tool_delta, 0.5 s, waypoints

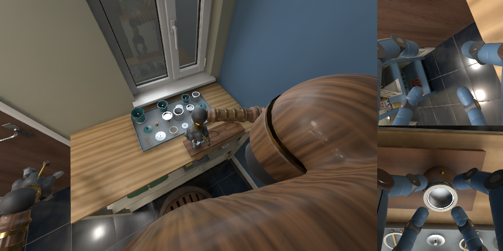R 55 780 387, 0 100 0, -96 0 27, 58, tips 0 -39 179, 39 0 179, 0 39 179, -40 0 179. L -759 704 115, -63 71 32, 67 29 68, 90, tips 0 55 179, 54 0 179, 0 -55 179, -54 0 179. Base. Head -29 57. Camera 858, 0 83 55, 100 0 0

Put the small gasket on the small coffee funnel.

R500500500500500500474t500510497i487500496m500485495r514500496 L500500500500500500501i500500500m500500500r500500500 B500500500
